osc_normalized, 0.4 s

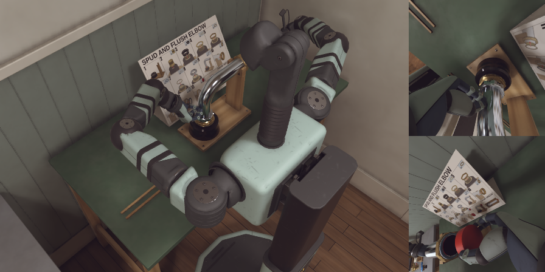R 458 -483 1020, 0 100 0, 64 0 -77, 50, tips 13 7 104, 20 69 105, 5 71 105, -9 36 47. L 462 -140 941, -1 -94 -34, 50 -30 81, 0, tips 11 -35 104, 18 -41 105, 3 -41 105, -10 -42 102. Base. Camera -239 533 2013, 43 -44 -79, -72 -70 0

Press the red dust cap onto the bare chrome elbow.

[-0.002, -0.001, 0.000, 0.000, 0.000, 0.000, 0.12, 0.000, 0.000, 0.000, 0.000, 0.000, 0.000, 0.000, 0.000, 0.000, 0.000, 0.000, 0.000, 0.000, -0.020, 0.000, 0.003, 0.003, 0.002, 1.00, 0.024, -0.163, -0.091, -0.012, 0.090, -0.050, 0.005, 0.045, -0.030, 0.000, 0.000, 0.000, 0.000, 0.000, 0.000]
